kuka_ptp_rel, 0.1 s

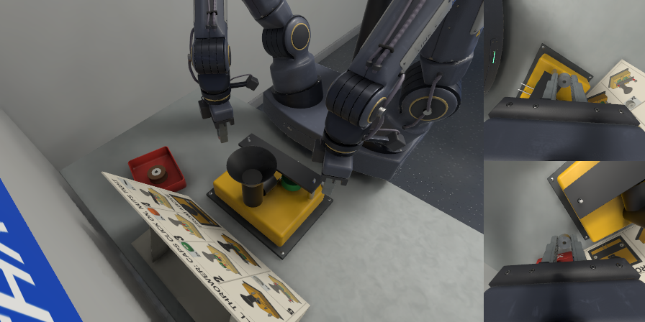R joints 8 24 25 118 -38 52 -108, 380 -154 155, 1 0 -100, 47 88 0, 23. L joints -68 27 -61 123 6 46 123, 346 149 176, 0 0 -100, 88 47 0, 23. Torso joints 584. Base. Camera 710 280 676, -44 -48 -76, -70 71 -5

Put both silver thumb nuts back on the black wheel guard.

R: PTP_REL {A1 -0.28, A2 -1.15, A3 3.37, A4 0.38, A5 0.80, A6 2.11, A7 -8.21}
R: GRIP(0.1)
L: PTP_REL {A1 -2.66, A2 -0.39, A3 -0.01, A4 -0.92, A5 -0.28, A6 2.00, A7 2.68}
L: GRIP(0.2)
